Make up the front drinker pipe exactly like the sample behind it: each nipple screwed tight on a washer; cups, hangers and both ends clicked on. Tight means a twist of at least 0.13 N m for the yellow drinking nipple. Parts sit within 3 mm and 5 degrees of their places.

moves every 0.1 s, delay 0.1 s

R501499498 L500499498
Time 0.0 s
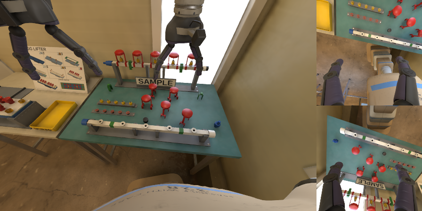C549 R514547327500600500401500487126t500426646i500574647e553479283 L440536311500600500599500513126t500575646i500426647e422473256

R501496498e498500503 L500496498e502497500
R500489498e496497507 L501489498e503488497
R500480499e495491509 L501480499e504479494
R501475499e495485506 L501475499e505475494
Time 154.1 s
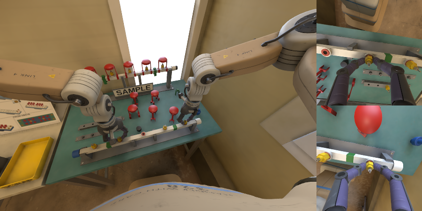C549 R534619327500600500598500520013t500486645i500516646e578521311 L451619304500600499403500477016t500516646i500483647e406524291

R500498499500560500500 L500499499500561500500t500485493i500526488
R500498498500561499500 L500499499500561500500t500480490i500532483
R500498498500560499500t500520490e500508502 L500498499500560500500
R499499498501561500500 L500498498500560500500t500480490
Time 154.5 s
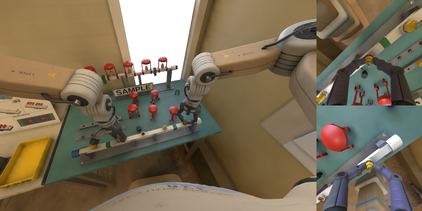C549 R534619327500600499579500439012t500486645i500515646e579524311 L451619304500600499419500559012t500514645i500486646e408520291

R499499498501562500500 L500498498500561500500
R500499498500561500500e498501500 L500499498500560499500e504490498
R499498498499561500500 L499498499500561499500
R499498498500561500500e497499500 L499498499500562500500
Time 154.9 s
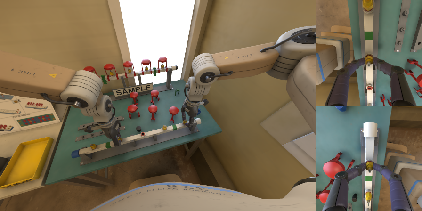C549 R534619327500600500514500401012t500486645i500515646e580526312 L451619304500600499482501598012t500514645i500486646e409517290

R499498498500561500500e497497500 L500498499501561500500
R499498498500561500500 L499498499501561500500
R499498499500560500500e499504501 L499498499500560500500
R499499499500561500500e498501501 L500499499500560500500e502498500
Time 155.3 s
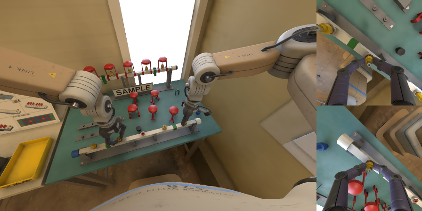C549 R534619327500600500426500433012t500486645i500515646e580526312 L451619304499600500572500569012t500514645i500486646e413512290

R499499499500560500500 L500498499500560500500
R499498498500560500500e498499500 L499498499500560499500e500501500
R499498498500560500500 L500498499500560499500e497502500
R499498499500561500500e498500500 L500498499500561500500
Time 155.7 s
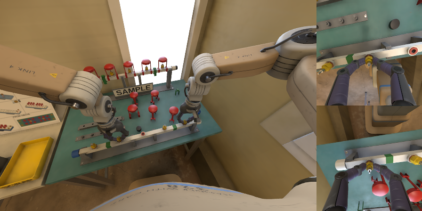C549 R534619327500600500401500513012t500486645i500515646e580526312 L451619304500600500600500490012t500514645i500486646e413512289

R499499499500561500500e498499500 L500498499501561500500e499501500
R499498499500561500500 L500498499500560500500
R499498498500560500500 L500499499500560500500
R500499498501557500500e502508501 L500499499500557500500
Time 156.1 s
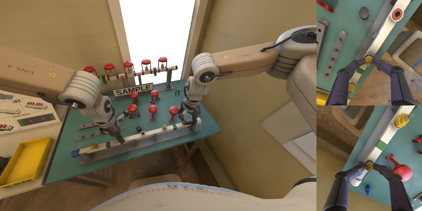C549 R534619327500600500446500584012t500486645i500515646e580527312 L451619304500600500557500418012t500514645i500486646e414511289

R500498499501537500500 L501498499500537499500
R500498499500515500500 L500498499500515500500
L500498499
L500498499500500500500
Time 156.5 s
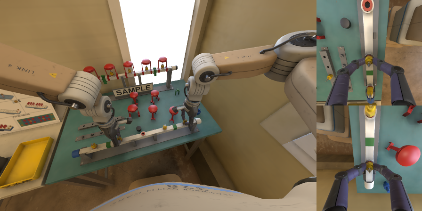C549 R534619327500600500476500597012t500486645i500515646e581528312 L451619304500600500528500404012t500514645i500486646e415510289

hold
hold
Rt500515493i500477489 Lt500485493i500524489
Rt500505498i500492497 L500498498500499500500t500495498i500508497
R499498498500497500500t500499500i500501500 L500498498500497500500t500501500i500499500
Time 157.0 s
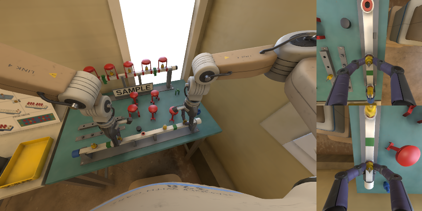C549 R534619327500600500476500597013t500486645i500515646e581528312 L451619304500600500528500404013t500515645i500485646e414510289

R499499498500491500500t500497500i500503500 L500499499500491500500t500503500i500497500
R500499498500472500500t500496500i500504500 L500499499500472500500t500504500i500496500
R500498499500452500500 L500498499500452500500
R500498499500441500500t500497500e496489499 L499499499500441500500i500497500
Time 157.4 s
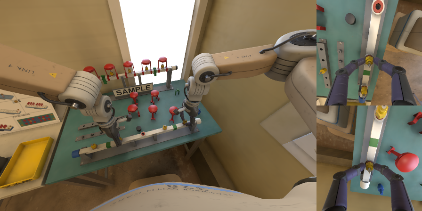C549 R534619327500600500442500582021t500481646i500519646e580527312 L451619304500600500561500421021t500519646i500482647e413511289

R500499499500439500500t500498500 L499499499500439500500t500502500i500498500
R500499499500440500500t500498500i500501500 L500499498500440500500
R499498499500439501500i500501500 L500499498500438500500i500499500
R500498499500440500500e495490499 L500499499500440501500
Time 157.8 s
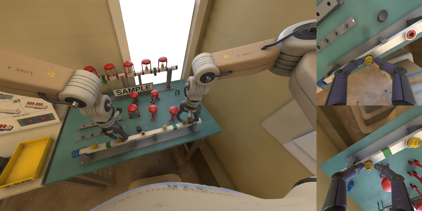C549 R534619327500600500400500508024t500479646i500520646e579523311 L451619304500600500600500496024t500521646i500480647e410516290

R500498499500439500500 L500499499500440501500
R500499498500438500500 L500499499501438500500
R500499498500439500500 L500499498501438500500e495507501
R500499499500439500500 L500499498500439500500
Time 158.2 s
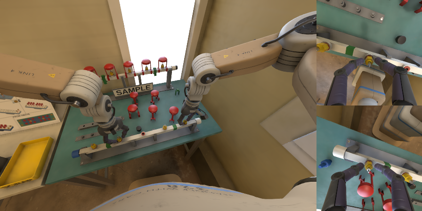C549 R534619327500600500429500429025t500479646i500521646e577519311 L451619304500600500567500574025t500521646i500479647e408519291

R500498499500438500500 L500498499500439500500
R500498499500440500500 L500499499500440500500
R500499498500439500500 L500499499500439500500
R500499499500440500500e500503501 L500499499500439500500e498507501
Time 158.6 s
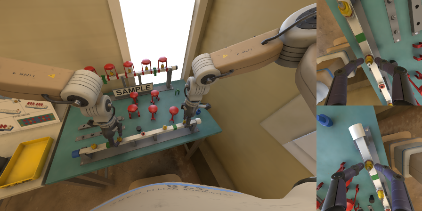C549 R534619327500600500509500400025t500479646i500521646e575516310 L451619304500600500487500599025t500521646i500479647e406523291

R500498499500439500500 L500499499500439500500
R500499499500439500500e500503501 L500499499500439500500
R500499499500439500500 L500499498500439500500e499500500
R500499499500440500500e500500500 L500498499500440500500
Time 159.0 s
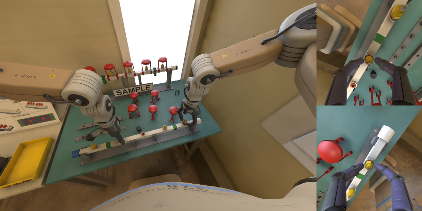C549 R534619327501600500583499444025t500479646i500521646e575517310 L451619304500600500415500553025t500521646i500479647e405525291

R500498499500440501500e501503501 L500498499500440500500
R500498498500438500500 L500499499500438500500e499500500
R500498499500439500500e499502501 L500499499500439500500e501497499
R500499498500439500500 L500499498500440500500
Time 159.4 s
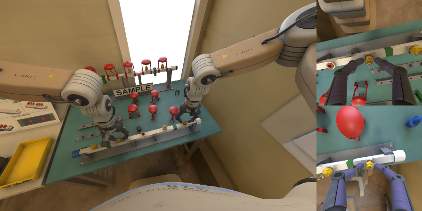C549 R534619327501600500599499516025t500479646i500521646e575516310 L451619304500600500402500480025t500521646i500479647e405525291

R500499499500443500500 L500499498500443500500e497502500
R500499499500463500500e499499500 L500499499500463500500
L499498499500485500500
hold
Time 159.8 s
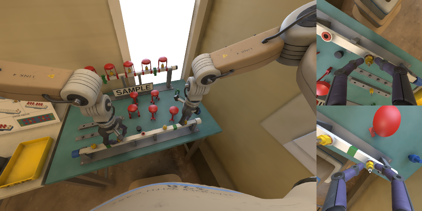C549 R534619327500600500569500573025t500479646i500521646e575516310 L451619304500600500434500424025t500521646i500479647e405525291

L500499499
Rt500504500i500496500 Lt500496501i500505500
hold
R500498499500501500500t500504500i500496500 L500499499500501500500t500496500i500505500
R500498499500504500500t500504500i500495500 L500499499500504500500t500494500i500505500
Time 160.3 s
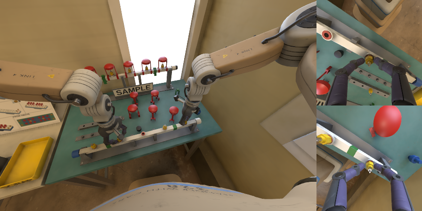C549 R534619327500600500569500572020t500482646i500518646e575516310 L451619304500600500434500424019t500518646i500482647e405525291

R500498499500510500500t500504500i500500501 L500499498500511500500t500494500i500505500
R500499498500529500500t500504500i500501500 L500498498500529500500t500496499i500506498
R500499498501548500500t500503499i500492497 L500499499500548500500t500489494i500518491
R500499499501558500500t500511495i500479491 L500499499500558500500t500482490i500529484e504491500
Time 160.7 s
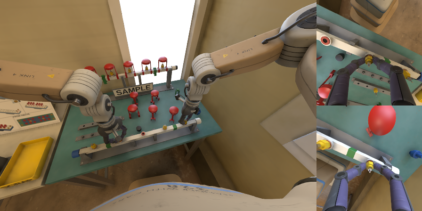C549 R534619327500600500582500557016t500485646i500518647e576517311 L451619304500600499421500439015t500515647i500484648e405525291

R500499499500561500500t500518491i500468484 L500499499500562500500t500480489i500531483
R500499499500560500500t500520490i500469484 L500498499500560500500t500479490
R500499498500560500500t500520490i500469484 L500498498500560500500e504490499
R500498499500562500500 L500498498500562500500
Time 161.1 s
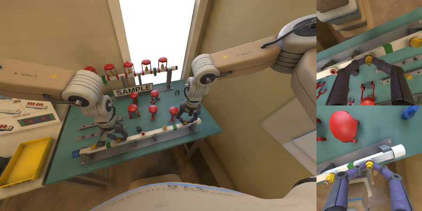C549 R534619327500600500597500478012t500486645i500515646e578522311 L451620304500600499402500518012t500514645i500486646e407522291

R500498499500561500500 L500498499500561500500
R500499499500560499500e500508502 L500498499500560500500
R500499499500561499500 L500498498500561500500
R500499498500561500500e498500500 L500498498500562500500e506491499
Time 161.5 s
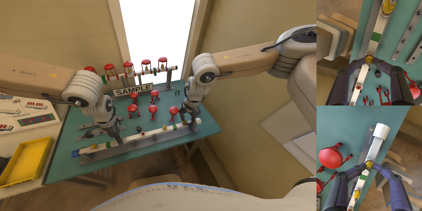C549 R534619327500600500535500406012t500486645i500515646e580527312 L451620304499600499462500592012t500514645i500486646e410517291

R500499498500560500500 L499499499500560500500
R500498498500560500500e498500500 L499498499500560499500e506489497
R500498499500561500500e497499500 L500498499500561499500
R500498498500560500500 L500498499501560500500
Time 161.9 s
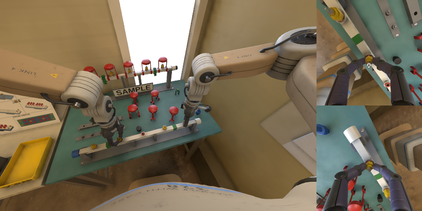C549 R534619327500600500460500408012t500486645i500515646e580526312 L451619304500600500536501593012t500514645i500486646e412514290

R499498498500560500500e498500500 L500498499501560500500e501499500
R499499498500561500500 L500498499500561500500
R499499498500561500500e498502501 L499498499500562500500e497502500
R499499498500561500500e498499500 L500498499500561500500e497503501
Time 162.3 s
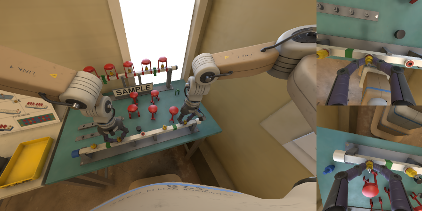C549 R534619327500600500405500470012t500486645i500514646e580526312 L451619304500600500594500533012t500514645i500486646e413512289

R499498498500561500500 L500498499500561500500
R499498499500560500500e499500500 L500498499500560500500e498503501
R499499499500561500500e498497500 L500498499500561499500
R499498498500562500500 L500498499500562499500
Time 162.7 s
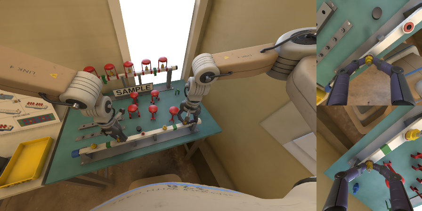C549 R534619327500600500422500563012t500486645i500514646e580526312 L451619304500600500580500440012t500514645i500486646e412512289

R499498498500556500500 L500498499500557500500
R499498499500537500500 L501498499500537500500
R499499499 L501499499500515500500
R499499498501503500500 L500498499
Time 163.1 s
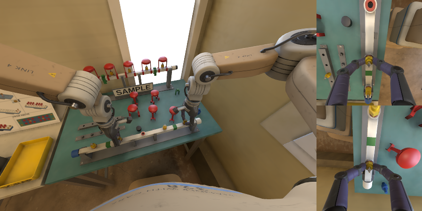C549 R534619327500600500474500596012t500486645i500514646e580527312 L451619304500600500529500404012t500514645i500486646e414510289

R499498498 L500498499
hold
hold
Rt500516493i500477489 Lt500485493i500524489
